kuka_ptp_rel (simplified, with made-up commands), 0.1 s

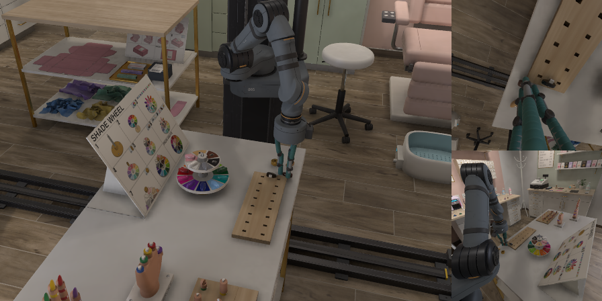R joints 34 -62 37 113 -9 34 -30, 498 79 27, 1 0 -100, 76 -64 0, 19. Torso joints 703. Base. Camera 1769 -139 985, -82 1 -57, 1 100 1

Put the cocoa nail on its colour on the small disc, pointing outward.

PTP_REL {A1 0.15, A2 0.52, A3 -1.95, A4 0.38, A5 -0.49, A6 1.90, A7 1.04}
GRIP(0.0)
